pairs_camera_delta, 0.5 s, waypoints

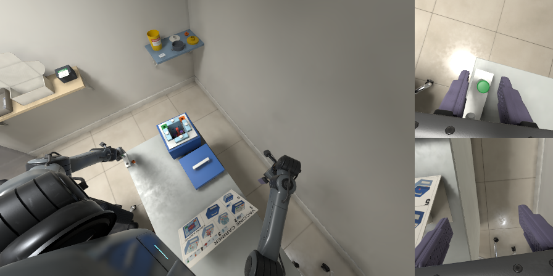R 315 193 773, -1 40 92, 78 -57 26, 94. L -611 111 1038, -27 8 96, 78 -57 27, 42. Base. Camera 1071, 0 -42 -91

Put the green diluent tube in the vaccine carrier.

R: position x=+0 y=+0 z=+0 | L: position x=+0 y=+4 z=+9 rotation rx=+0.0 ry=+0.0 rz=+0.5 grip=-29 | base forward=+0 left=+0 turn_left=+0.0
